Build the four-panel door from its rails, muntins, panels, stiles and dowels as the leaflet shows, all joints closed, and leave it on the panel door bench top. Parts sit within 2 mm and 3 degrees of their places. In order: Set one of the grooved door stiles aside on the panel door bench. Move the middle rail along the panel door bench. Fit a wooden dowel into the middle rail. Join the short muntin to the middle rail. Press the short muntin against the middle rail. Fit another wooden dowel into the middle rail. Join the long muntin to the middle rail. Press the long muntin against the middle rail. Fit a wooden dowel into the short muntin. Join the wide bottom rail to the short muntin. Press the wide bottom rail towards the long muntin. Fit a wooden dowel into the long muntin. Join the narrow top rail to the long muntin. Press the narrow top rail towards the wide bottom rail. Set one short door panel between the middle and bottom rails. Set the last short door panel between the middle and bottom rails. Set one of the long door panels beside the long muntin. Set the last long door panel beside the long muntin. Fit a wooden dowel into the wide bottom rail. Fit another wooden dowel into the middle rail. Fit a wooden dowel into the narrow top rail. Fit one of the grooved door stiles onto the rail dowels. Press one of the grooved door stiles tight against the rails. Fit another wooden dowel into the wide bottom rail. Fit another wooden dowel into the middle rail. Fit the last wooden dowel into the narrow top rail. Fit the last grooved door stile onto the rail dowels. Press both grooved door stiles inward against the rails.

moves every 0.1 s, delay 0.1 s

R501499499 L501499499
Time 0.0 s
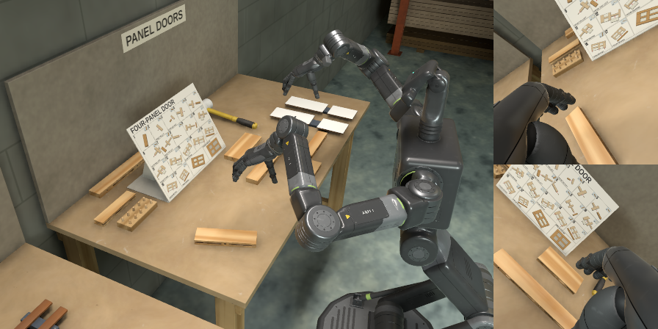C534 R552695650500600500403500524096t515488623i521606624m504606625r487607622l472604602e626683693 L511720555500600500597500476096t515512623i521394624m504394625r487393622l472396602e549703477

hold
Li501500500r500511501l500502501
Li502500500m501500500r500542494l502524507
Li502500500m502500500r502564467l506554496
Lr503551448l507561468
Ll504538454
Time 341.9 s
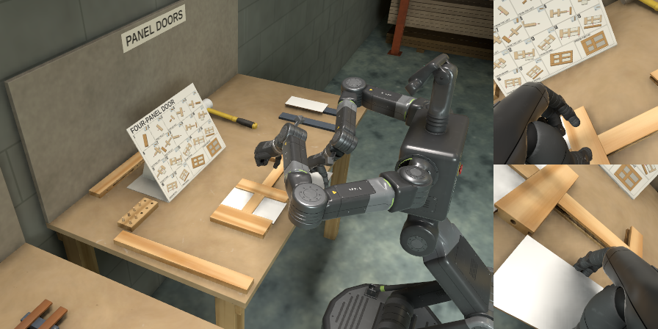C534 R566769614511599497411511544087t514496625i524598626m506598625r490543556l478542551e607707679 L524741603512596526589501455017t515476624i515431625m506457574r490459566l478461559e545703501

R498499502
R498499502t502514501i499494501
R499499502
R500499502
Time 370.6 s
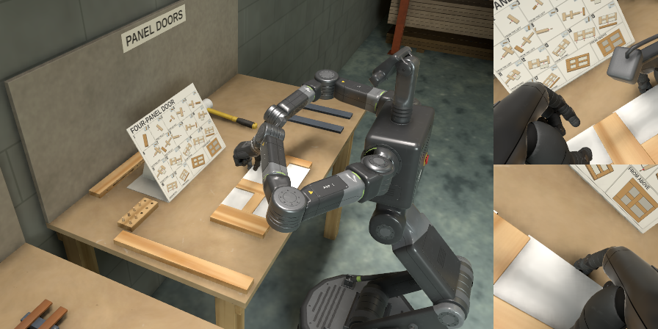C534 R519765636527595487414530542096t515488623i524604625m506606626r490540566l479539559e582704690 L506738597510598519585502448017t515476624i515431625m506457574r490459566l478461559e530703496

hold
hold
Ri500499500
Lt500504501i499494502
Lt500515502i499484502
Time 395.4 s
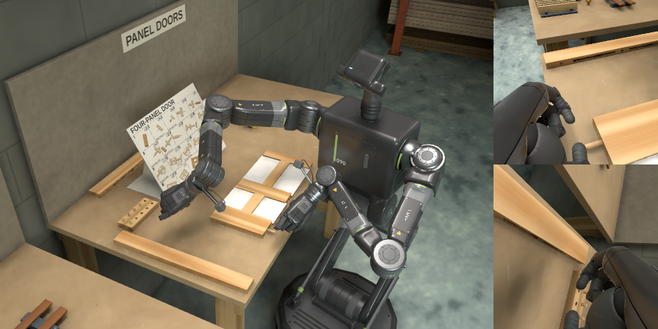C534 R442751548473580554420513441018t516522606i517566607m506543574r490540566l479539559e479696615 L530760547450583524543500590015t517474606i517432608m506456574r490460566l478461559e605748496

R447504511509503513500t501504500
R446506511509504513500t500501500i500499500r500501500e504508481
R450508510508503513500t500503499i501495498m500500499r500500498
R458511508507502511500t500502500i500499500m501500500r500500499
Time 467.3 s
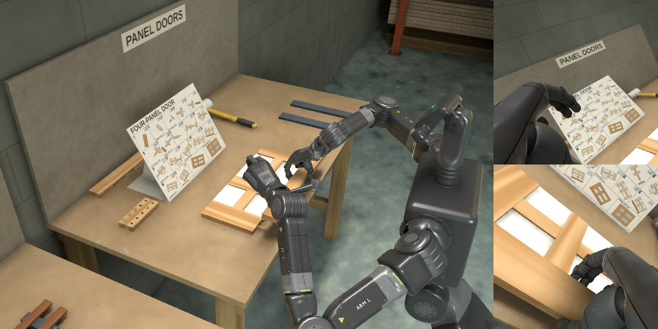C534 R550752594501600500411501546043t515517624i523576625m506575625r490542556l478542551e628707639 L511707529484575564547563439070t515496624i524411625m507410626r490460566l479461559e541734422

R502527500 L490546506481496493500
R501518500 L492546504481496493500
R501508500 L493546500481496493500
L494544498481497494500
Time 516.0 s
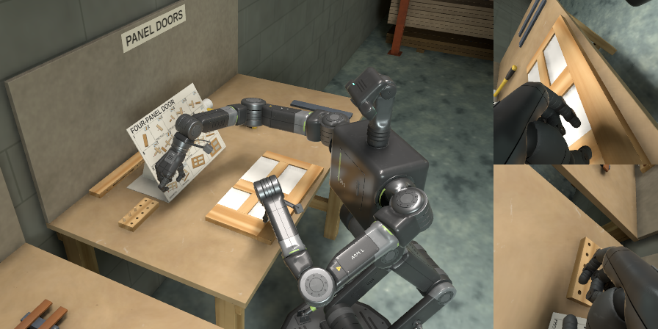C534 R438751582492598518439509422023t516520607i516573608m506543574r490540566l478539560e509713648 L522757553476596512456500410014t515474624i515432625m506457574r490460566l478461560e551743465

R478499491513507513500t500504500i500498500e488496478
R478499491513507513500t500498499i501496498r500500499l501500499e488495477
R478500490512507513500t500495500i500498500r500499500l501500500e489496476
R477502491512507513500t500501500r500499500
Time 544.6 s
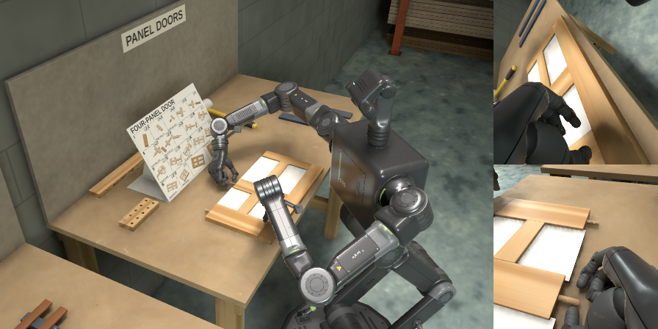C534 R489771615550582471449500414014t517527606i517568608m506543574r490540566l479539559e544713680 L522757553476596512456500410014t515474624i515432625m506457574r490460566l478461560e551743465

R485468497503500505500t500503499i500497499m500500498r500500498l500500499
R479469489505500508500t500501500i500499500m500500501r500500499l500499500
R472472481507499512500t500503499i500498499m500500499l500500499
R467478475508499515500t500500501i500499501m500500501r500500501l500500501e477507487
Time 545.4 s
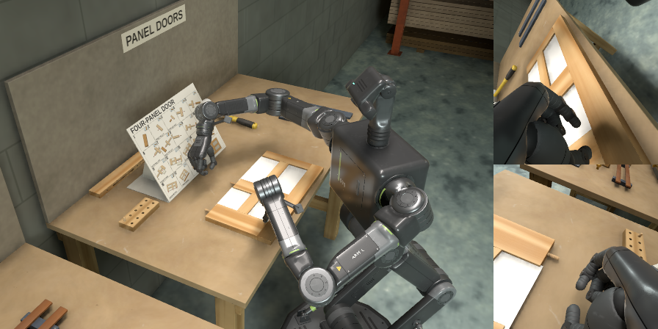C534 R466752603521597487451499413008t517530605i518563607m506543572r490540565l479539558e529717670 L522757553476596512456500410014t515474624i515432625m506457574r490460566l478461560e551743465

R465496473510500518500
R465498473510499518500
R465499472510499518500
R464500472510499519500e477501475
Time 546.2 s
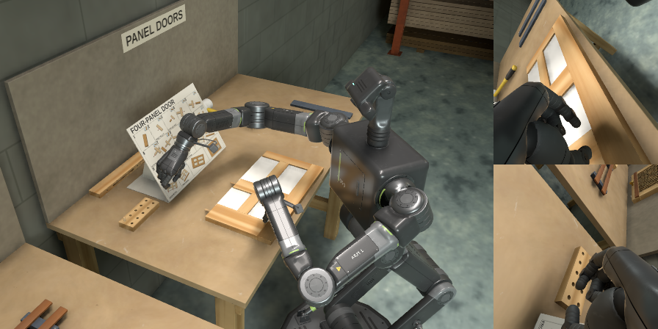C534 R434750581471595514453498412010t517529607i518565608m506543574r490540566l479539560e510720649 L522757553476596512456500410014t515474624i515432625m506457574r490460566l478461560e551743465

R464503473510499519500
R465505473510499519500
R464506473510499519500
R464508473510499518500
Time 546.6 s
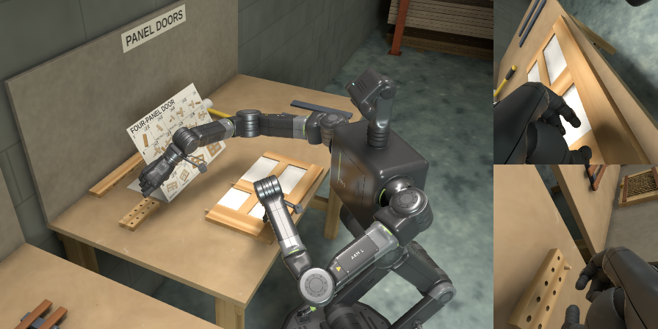C534 R418751570448582525455499411010t517529607i518565608m506543574r490540566l479539560e503722635 L522757553476596512456500410014t515474624i515432625m506457574r490460566l478461560e551743465

R465509474510499518500e489506463
R469512476510499517500e491506464
R474515481508499514500
R483517487505499509500
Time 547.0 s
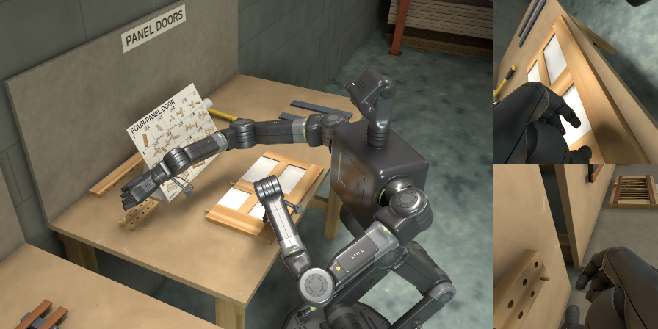C534 R403754560431563534456500410011t517529607i518565608m506543574r490540566l479539560e500724620 L522757553476596512456500410014t515474624i515432625m506457574r490460566l478461560e551743465

R492517494503500505500
R498513498
R500507500
hold
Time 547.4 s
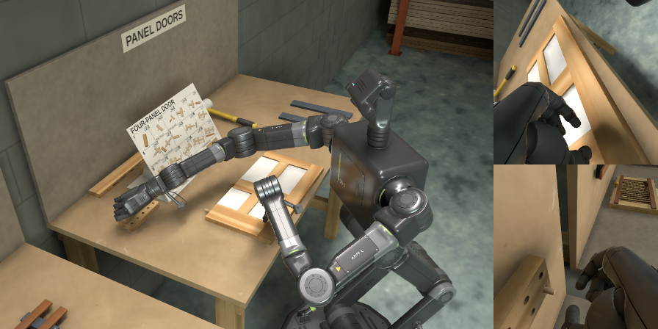C534 R399760558427558536456501410011t517529607i518565608m506543574r490540566l479539560e500727617 L522757553476596512456500410014t515474624i515432625m506457574r490460566l478461560e551743465

hold
R502499500
hold
R502497501
R504490504
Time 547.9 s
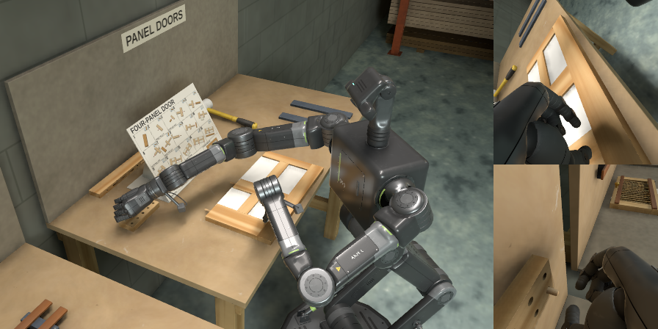C534 R399760558427558536456500410011t517529607i518565608m506543574r490540566l479539560e500727617 L522757553476596512456500410014t515474624i515432625m506457574r490460566l478461560e551743465

R506483509
R510482516500500501500
R512488521
R512501521
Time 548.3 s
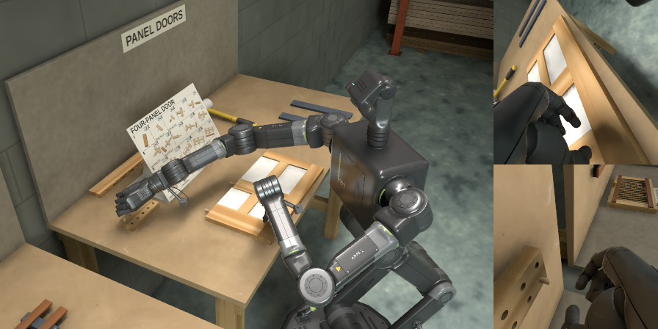C534 R401755561426557536456500410011t517529607i518565608m506543574r490540566l479539560e501726622 L522757553476596512456500410014t515474624i515432625m506457574r490460566l478461560e551743465

R510511517
R507515509
R503513504
R502507500
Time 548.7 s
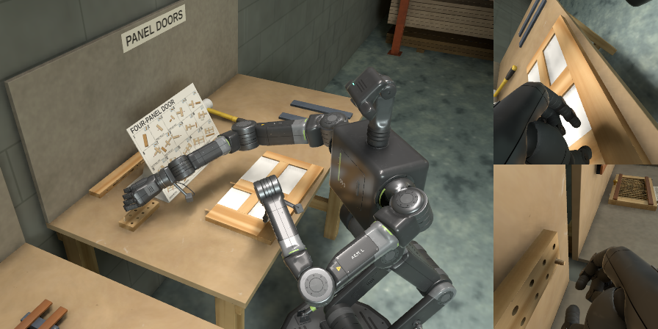C534 R405758569426557536456500410011t517529607i518565608m506543574r490540566l479539560e503728630 L522757553476596512456500410014t515474624i515432625m506457574r490460566l478461560e551743465

hold
hold
hold
R501498500500499500500
R501499500
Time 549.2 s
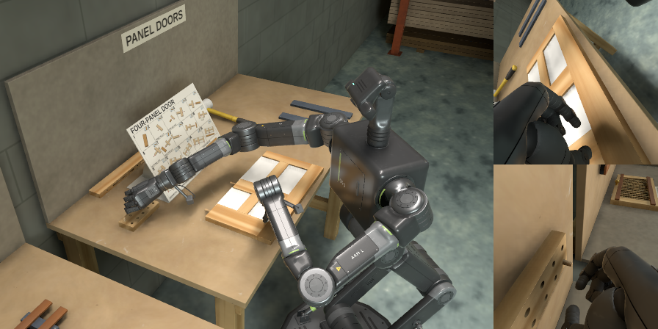C534 R405761569426557536456500410011t517529607i518565608m506543574r490540566l479539560e504729630 L522757553476596512456500410014t515474624i515432625m506457574r490460566l478461560e551743465

R502501501
R503503503
R504505505
R504507505
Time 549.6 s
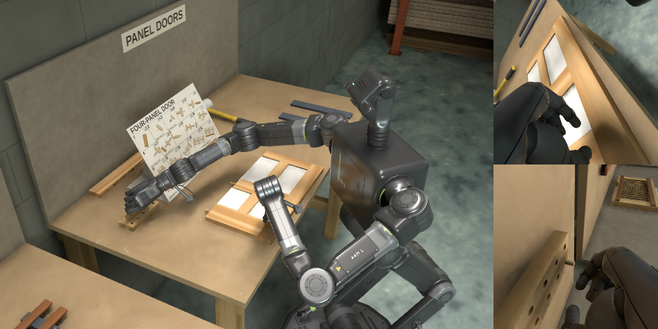C534 R405762570426557535457500410011t517529607i518565608m506543574r490540566l479539560e504729632 L522757553476596512456500410014t515474624i515432625m506457574r490460566l478461560e551743465

R504509504
R502509502
R502507501
R502506499
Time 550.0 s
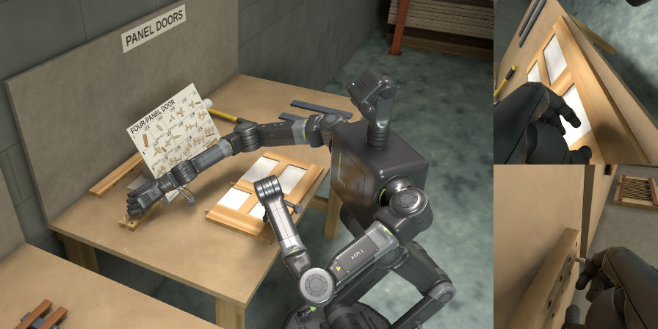C534 R406766572426557535457500410011t517529607i518565608m506543574r490540566l479539560e505731633 L522757553476596512456500410014t515474624i515432625m506457574r490460566l478461560e551743465

hold
R501500499
hold
Rt500505500i500494500
hold
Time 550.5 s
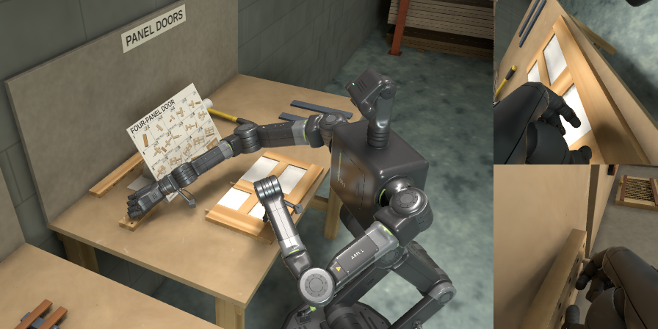C534 R406767572426557535457500410011t517529607i518565608m506543574r490540566l479539560e505732632 L522757553476596512456500410014t515474624i515432625m506457574r490460566l478461560e551743465

Ri500494500
Rt500502500i501494500
Ri501494500
Rt500502499i501494499
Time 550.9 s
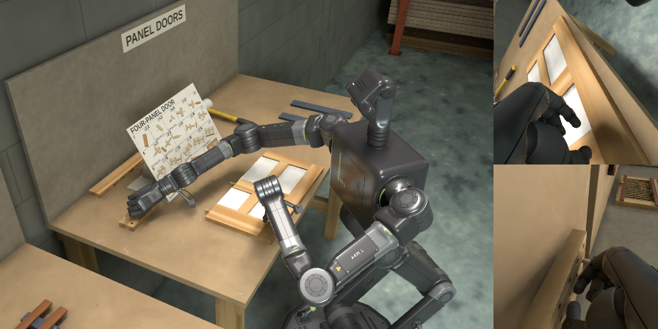C534 R406767572426557535457500410001t517534607i518557609m506543574r490540566l479539560e505732632 L522757553476596512456500410014t515474624i515432625m506457574r490460566l478461560e551743465

Rt500503500i500495499
Rt500503500i500497499
Rt500503500
Rt500503500i500499500
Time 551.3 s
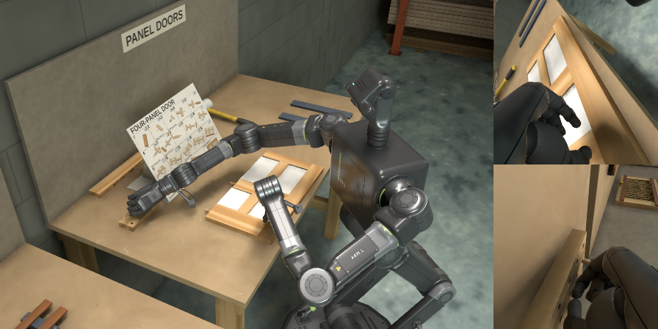C534 R406767572426557535457500410000t517537607i519552608m506543574r490540566l479539560e505732632 L522757553476596512456500410014t515474624i515432625m506457574r490460566l478461560e551743465

R501497500t500504500
R501494500t500505500
R501490500t500501499i500498499r500500499
R501487499t501502498i501496498m500500498r500500498l500500498
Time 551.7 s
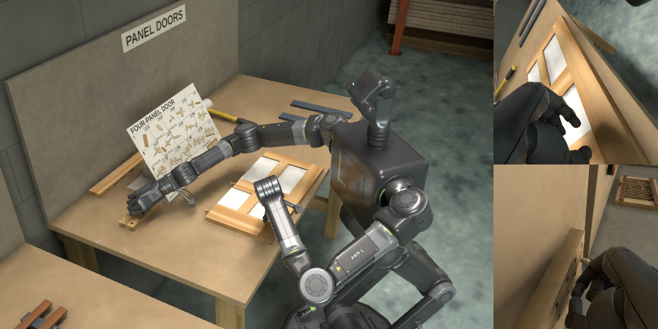C534 R406766572426557535457500410000t517540607i519552608m506543574r490540566l479539560e505731633 L522757553476596512456500410014t515474624i515432625m506457574r490460566l478461560e551743465

R501483499m500500497r500500497l501500497
R501479500m500500497r500500497
R501477500m500500497r500500497l501501498
R502479500r500501498l500501498
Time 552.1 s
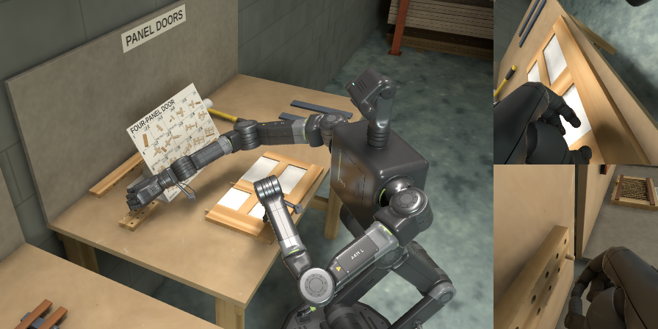C534 R406759572426557535457500410000t518539606i520551608m507543571r490540563l479539557e505729633 L522757553476596512456500410014t515474624i515432625m506457574r490460566l478461560e551743465

R502485499m500500498r500501498
R501492499
R501497499
Ri500498499
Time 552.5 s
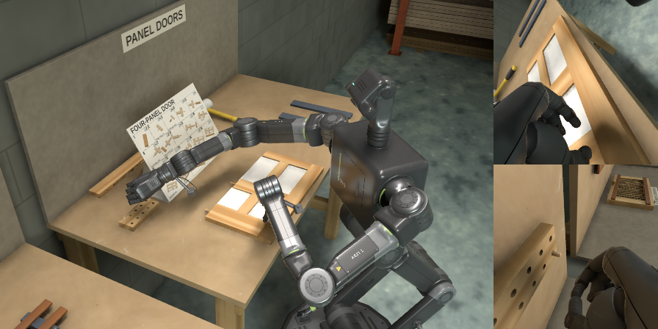C534 R406755572426557535457500410000t518539606i520551608m507543569r490541561l479540555e504726634 L522757553476596512456500410014t515474624i515432625m506457574r490460566l478461560e551743465

Ri500499499
hold
hold
Rt500502499
R502499500
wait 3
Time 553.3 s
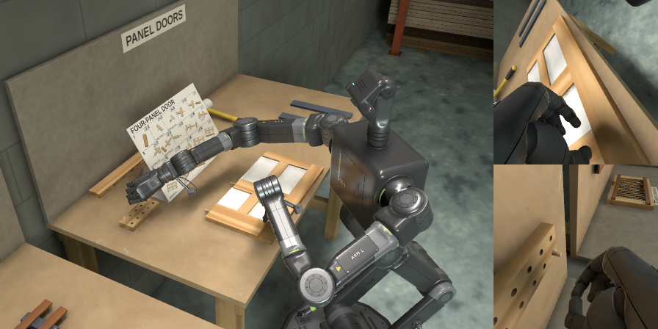C534 R406755572426557535457500410000t517540606i519551608m507543569r490541561l479540555e504726634 L522757553476596512456500410014t515474624i515432625m506457574r490460566l478461560e551743465

Rt500501499
R501499498500501499500t500498499i500503499m500500501r500500501l500500501
R501504498t500493500i499510500m500500502r500500502l500499502
R502509498t500490500i498514500r500500505l501498503e500501498
R502512500t500490501m500500502r500499503l501499503
R501511500t500494500m500500504r500500502
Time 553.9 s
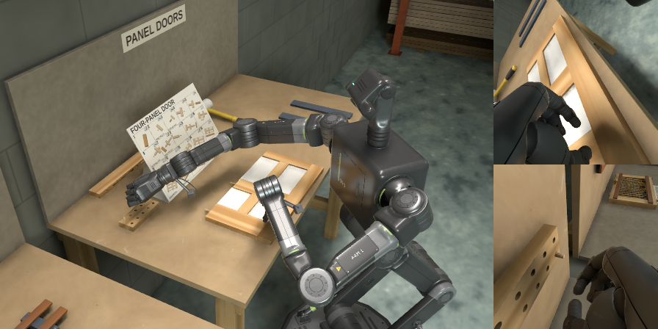C534 R406757571427558536456500410003t517534606i518560607m507543570r490540564l479539557e504727633 L522757553476596512456500410014t515474624i515432625m506457574r490460566l478461560e551743465

R501507499t500498500r500500501
hold
Rl500500501
R502498500i500499500
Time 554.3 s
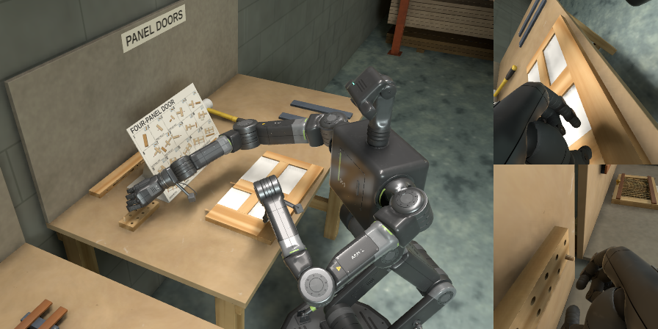C534 R406761572427558536456500410011t517528606i517566607m507543574r490540566l479539559e504728633 L522757553476596512456500410014t515474624i515432625m506457574r490460566l478461560e551743465

hold
R500494497
R497485491
R493480484
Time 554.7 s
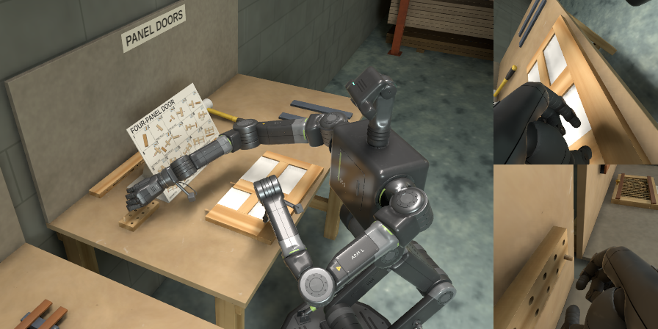C534 R406758570427558536456500410011t517528606i518565607m507543574r490540566l479539560e504727632 L522757553476596512456500410014t515474624i515432625m506457574r490460566l478461560e551743465

R489482476
R488492473500501501500
R489505475
R493514483
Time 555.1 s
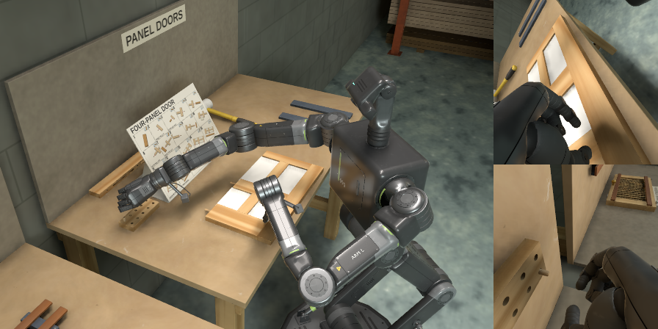C534 R401755562427558537455500411011t517528606i518565607m507543574r490540566l479539560e501725623 L522757553476596512456500410014t515474624i515432625m506457574r490460566l478461560e551743465

R497515491
R500510497
R501504499
hold
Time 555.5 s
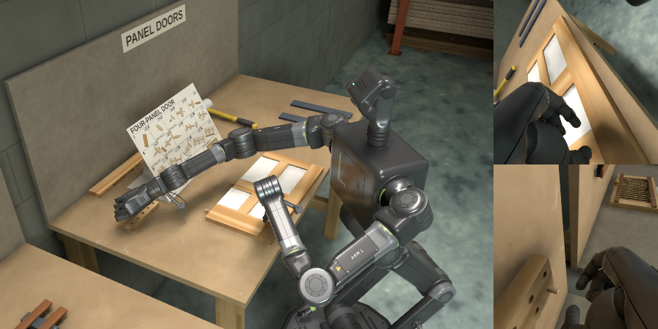C534 R399760558427557537455500411011t517528606i518565607m507543574r490540566l479539560e500728617 L522757553476596512456500410014t515474624i515432625m506457574r490460566l478461560e551743465

hold
hold
R502501499
R501504499
R501507499500499500500
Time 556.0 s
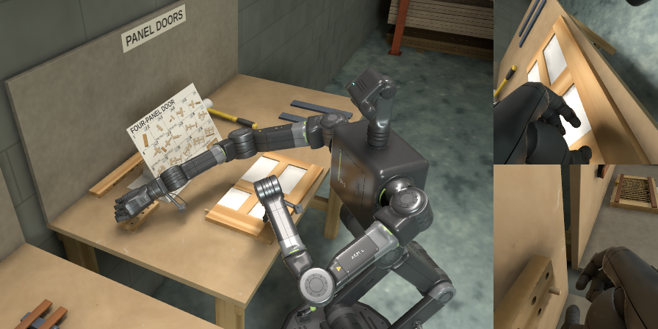C534 R400761558427557537455500411011t517528606i518565607m507543574r490540566l479539560e500728617 L522757553476596512456500410014t515474624i515432625m506457574r490460566l478461560e551743465

R501508500
R502509500
R501509500
R501507499
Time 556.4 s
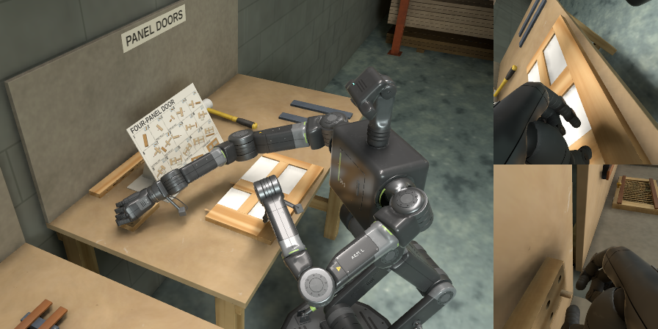C534 R399766558427557536456500410011t517528606i518565607m507543574r490540566l479539560e501730616 L522757553476596512456500410014t515474624i515432625m506457574r490460566l478461560e551743465

R501505499
hold
hold
hold
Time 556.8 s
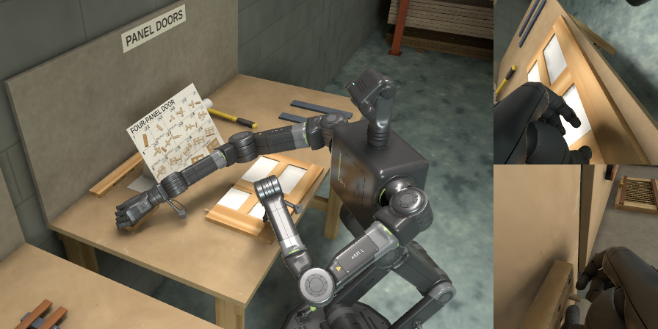C534 R399767558427558536456500410011t517528606i518565607m507543574r490540566l479539560e501731616 L522757553476596512456500410014t515474624i515432625m506457574r490460566l478461560e551743465

Rt500505500i500495500
hold
hold
Rt500502500i500495500
hold
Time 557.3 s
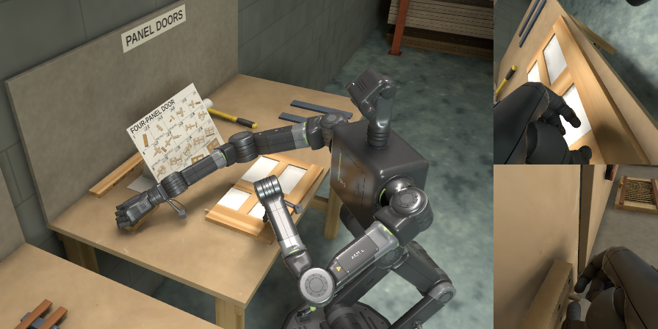C534 R399767558427557536456500410003t517533606i518560608m507543574r490540566l479539560e501731616 L522757553476596512456500410014t515474624i515432625m506457574r490460566l478461560e551743465

Rt500502500i500495500
Rt500503500i500495500
Ri500495500
Rt500499500i500499500
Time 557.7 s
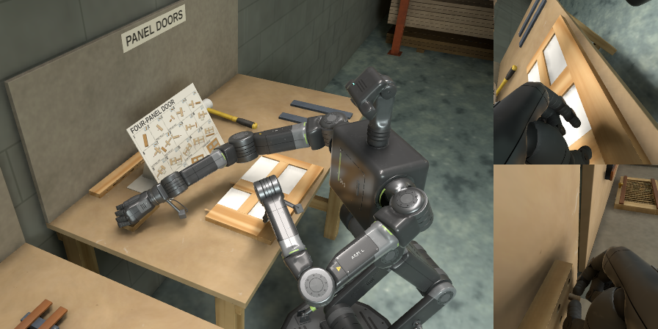C534 R399767558427557536456500410000t517535606i519555608m507543574r490540566l479539560e501731616 L522757553476596512456500410014t515474624i515432625m506457574r490460566l478461560e551743465

Rt501501499i501498498m500500499r500500499l500501499
Rt501503498i501497497m500500497r500500497l501500497
Rt501504498i501496498
R502497500m500500497r500500497l501500497
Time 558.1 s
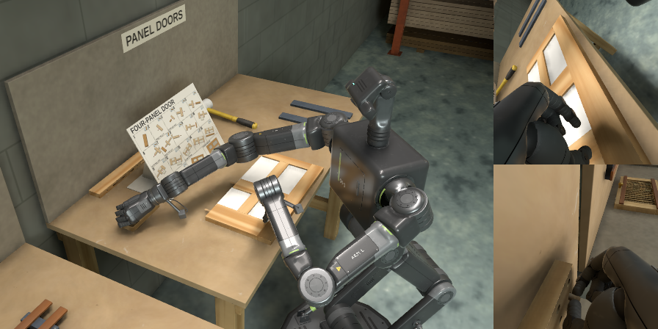C534 R399767558427557536456500410000t518535606i519554607m507543572r490540564l479539558e501731616 L522757553476596512456500410014t515474624i515432625m506457574r490460566l478461560e551743465

R502494499m500500497r500500497l500500497
R501490500i500496498m500500497r500500497
R501487499t500504498m500500497r500500497l500500498
R501483500m500500497r500501497l500501498
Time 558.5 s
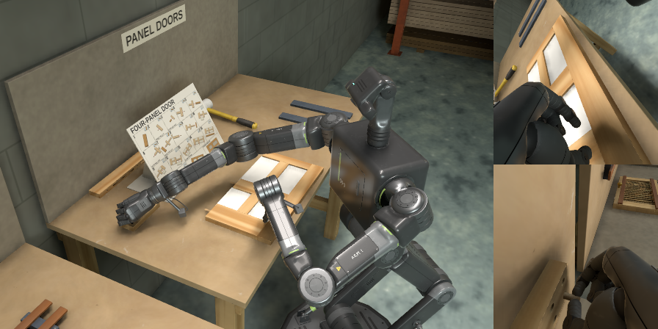C534 R399764558426557536456500410000t518535606i519554608m507543568r490540560l479539554e501730617 L522757553476596512456500410014t515474624i515432625m506457574r490460566l478461560e551743465

R502479499
R501477500t500503499m500501498l500501499
R501479499t500502500i500498499r499501500l500501500
R501485500m500500501
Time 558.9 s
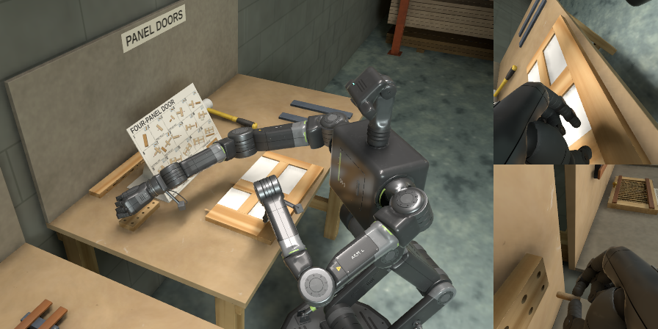C534 R399757558426557536456500410000t517536606i519554608m507544566r490541558l479540553e500727617 L522757553476596512456500410014t515474624i515432625m506457574r490460566l478461560e551743465

Rr500500501l500500501
hold
hold
R513498502e501499512
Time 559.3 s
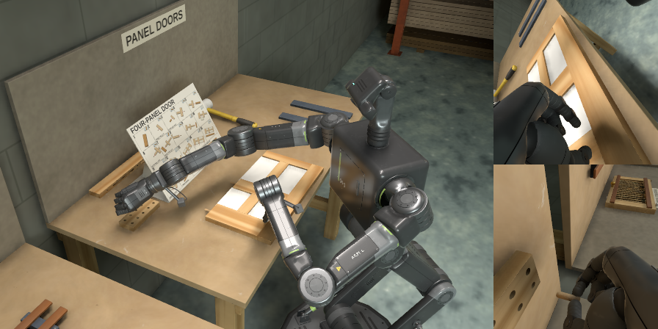C534 R399755558427558536456500410000t517535606i519554608m507544567r490541559l478540554e500726618 L522757553476596512456500410014t515474624i515432625m506457574r490460566l478461560e551743465

R526497505
R540495510
R546495511
R544496511
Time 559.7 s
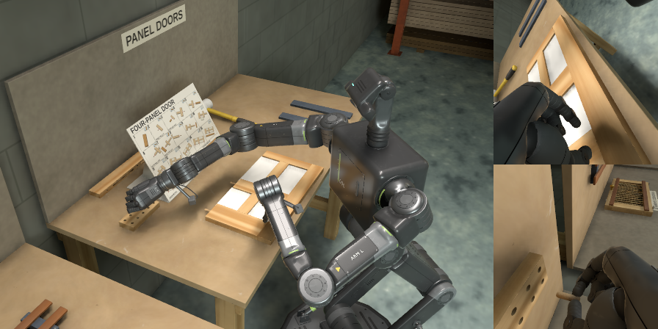C534 R411754561426557536456500410000t517535606i519554608m507544567r490541559l478540554e502726626 L522757553476596512456500410014t515474624i515432625m506457574r490460566l478461560e551744465

R534497507t501503498i501497498r500500501
R520498504t501504498i501496498r500501500
Rm500501499
Rt500503499i500497499
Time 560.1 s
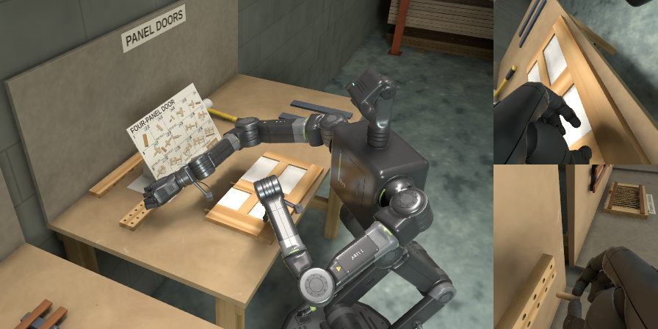C534 R422753564426557536456500410000t517536606i519554608m507544567r490542560l478540554e505728637 L522757553476596512456500410014t515474624i515432625m506457574r490460566l478461560e551744465

Rm499500500
Rm500500501
Rr500499501l501500501 B498498500
B492493500
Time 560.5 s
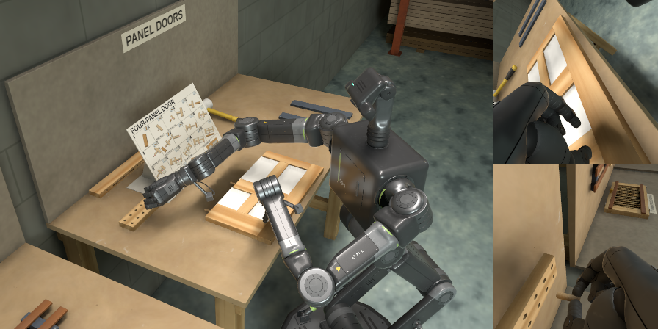C534 R422753565427557536456500410000t517536606i519554608m507544567r490542560l478540554e506728637 L522757553476596512456500410014t515474624i515432625m506457574r490460566l478461560e551744466

B483486501
B474479501
B466472501
B459466500
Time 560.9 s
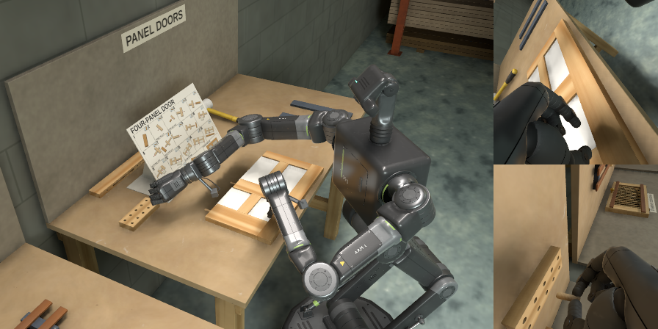C534 R427753572426557536456500410000t517536606i519554608m507544567r490541560l479540555e510728643 L527757561476596512456500410014t515474624i515432625m506457574r490460566l478461560e555744472

B453461501
B449458501
B447456501
B446456501
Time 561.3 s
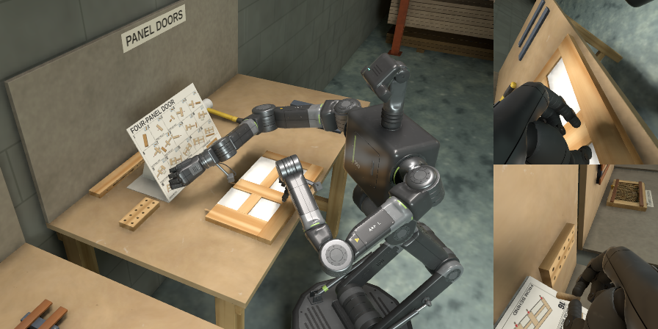C534 R442753597426557536456500410000t517536606i519554608m507544567r490541560l479540555e526728670 L543757586476596512456500410014t515474624i515432625m506457574r490460566l478461560e571744498

B447456501
B450458501
B454462501
B460467501
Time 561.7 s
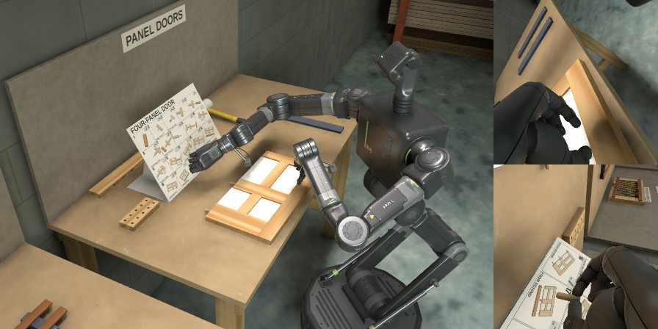C534 R455753618426557535457500410000t517536606i519554608m507544567r490541560l479540555e536728687 L555757607476596511457500410014t515474624i515432625m506457574r490460566l478461560e583744516

B467473501
B476480501
B484487500
hold
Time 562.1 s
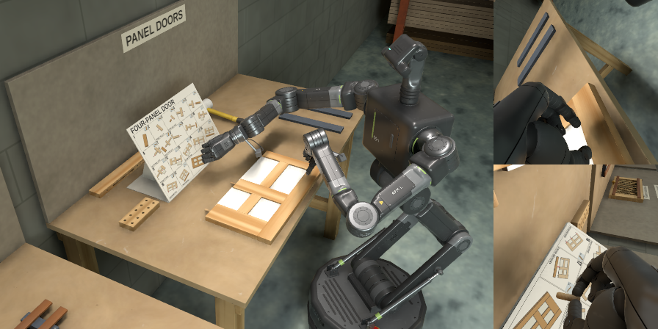C534 R464753631426557535457500410000t517536606i519554608m507544567r490541560l479540555e545728702 L564757621476596511457500410014t515474624i515432625m506457574r490460566l478461560e593744532

hold
hold
hold
hold
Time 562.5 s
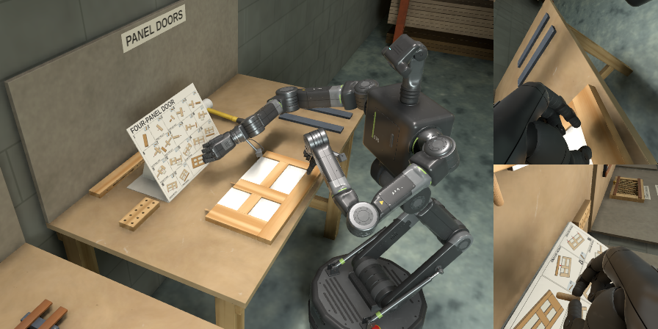C534 R463754631426557535457500410000t517536606i519554608m507544567r490541560l479540555e547728704 L564758621476596512457500410014t515474624i515432625m506457574r490460566l478461560e594744534

hold
Rt501502499m500499501
hold
hold
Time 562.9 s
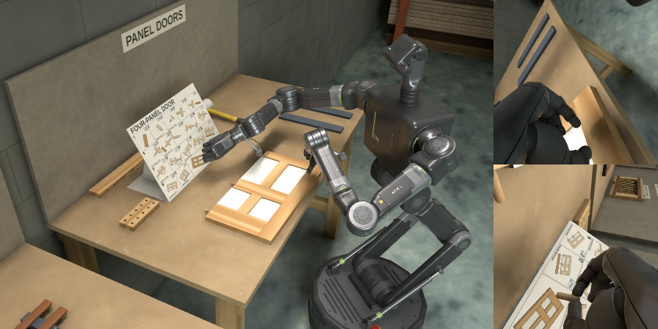C534 R464753632426557535457500410000t517536606i519554608m507544567r490541560l479540555e547728705 L564757622476596511457500410014t515474624i515432625m506457574r490460566l478461560e593744534

hold
hold
R506499503498500496500
R510499507496500492500
